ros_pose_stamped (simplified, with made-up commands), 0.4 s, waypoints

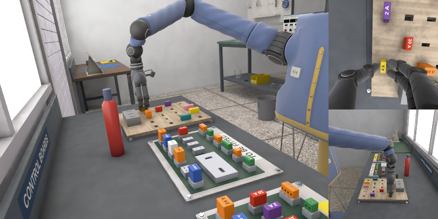R 773 -359 990, 0 1 -100, -6 100 1, 21, tips 0 -22 177, 15 21 179, -15 21 178. Base. Camera 932 838 1330, -21 -93 -30, -96 25 -11
pose: {position: {x: 0.7729, y: -0.3592, z: 0.9897}, orientation: {x: -0.029, y: 1.000, z: 0.004, w: 0.002}}
gripper: {position: 0.0208}
thumb: {thumb_x: 0.0000, thumb_y: -0.0223, thumb_z: 0.1767}
index: {index_x: 0.0152, index_y: 0.0215, index_z: 0.1785}
middle: {middle_x: -0.0152, middle_y: 0.0205, middle_z: 0.1777}
base: {forward: 0.0000, left: 0.0000, turn_left: 0.000}

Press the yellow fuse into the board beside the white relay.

pose: {position: {x: 0.7729, y: -0.3592, z: 0.9899}, orientation: {x: -0.029, y: 1.000, z: 0.004, w: 0.002}}
gripper: {position: 0.0000}
thumb: {thumb_x: 0.0000, thumb_y: -0.0136, thumb_z: 0.1759}
index: {index_x: 0.0152, index_y: 0.0117, index_z: 0.1777}
middle: {middle_x: -0.0152, middle_y: 0.0123, middle_z: 0.1776}
